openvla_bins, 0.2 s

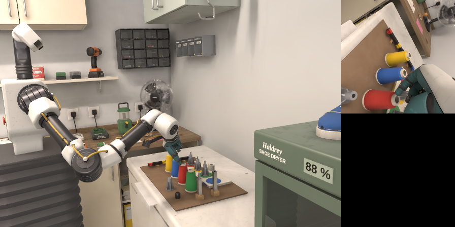R 28 201 1220, 44 85 29, -31 -16 94, 20, tips 15 23 124, 15 71 126, 6 43 74, -10 40 66, -21 39 60. Base. Camera 545, -4 -98 -19

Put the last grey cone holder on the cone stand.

108 143 117 127 120 125 52 128 128 128 128 128 128 128 128 128 128 128 128 128 128 128 128 128 128
